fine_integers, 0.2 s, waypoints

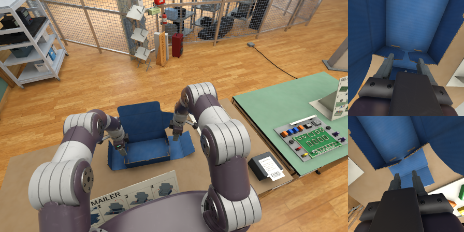R 492 -177 121, 0 14 -99, 93 -36 -6, 33. L 519 119 90, 1 0 -100, -100 9 -1, 65. Base. Camera 12 -23 905, 61 -18 -77, -29 -96 0
49207,-17705,12072,-24973,-16977,-1155,3330,51941,11864,9007,-21189,23096,-9,6459,0,0,0

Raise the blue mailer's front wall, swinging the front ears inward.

47897,-20843,11514,-26014,-13319,-1891,2980,51626,11847,7494,-21303,23125,65,6648,3,1,-4
